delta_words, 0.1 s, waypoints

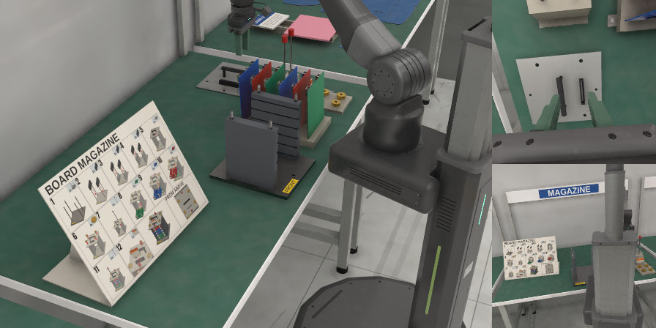R -11 968 2127, 0 100 0, -41 0 -91, 40. Base. Camera 1906, 0 55 83, 100 0 0

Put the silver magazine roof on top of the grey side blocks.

R left 10 down 62 away 44 tipaway 0 B500500500
